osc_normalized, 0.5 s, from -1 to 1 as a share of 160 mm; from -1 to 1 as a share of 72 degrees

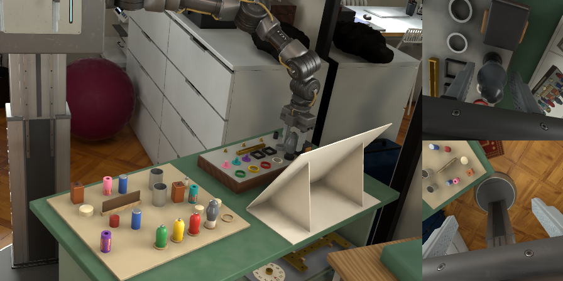R 383 -53 509, 0 0 -100, 0 -100 0, 110. L 317 777 101, -1 0 -100, 93 36 -1, 52. Base. Camera 1734 -133 925, -82 35 -46, 34 93 12

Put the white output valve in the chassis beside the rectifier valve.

[0.000, 0.000, 0.000, 0.000, 0.000, 0.000, -1.00, 0.047, -0.070, 0.424, 0.000, 0.000, 0.000, 0.05, 0.000, 0.000, 0.000]
